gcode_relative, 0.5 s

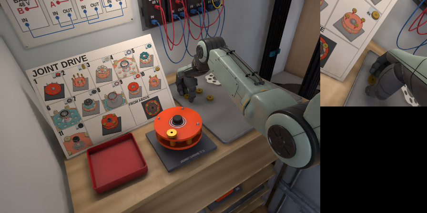R 717 -106 23, 0 0 -100, 99 -10 0, 40, tips 19 27 149, 31 85 150, 8 86 150, -13 49 78. Base. Camera 155 265 504, 72 -31 -62, -48 -87 -11

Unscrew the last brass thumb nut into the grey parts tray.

G91 G1 X0.0 Y0.0 Z14.3 A0.0 B0.0 C0.0 S38.9
